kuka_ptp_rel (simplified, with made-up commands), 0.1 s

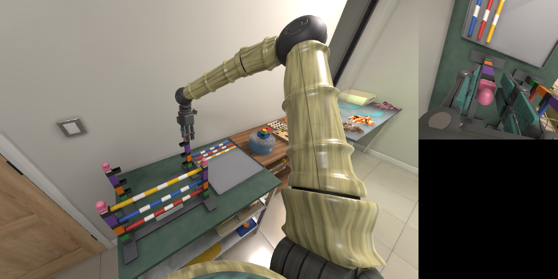R joints 138 32 27 97 -48 -60 -65, 777 -283 294, 0 1 -100, -99 -11 0, 39. Torso joints 679. Base. Camera 126 -45 745, 71 -42 -57, -51 -86 0

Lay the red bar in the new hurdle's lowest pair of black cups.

PTP_REL {A1 0.70, A2 -0.01, A3 0.11, A4 -0.15, A5 0.42, A6 -0.77, A7 -0.22}
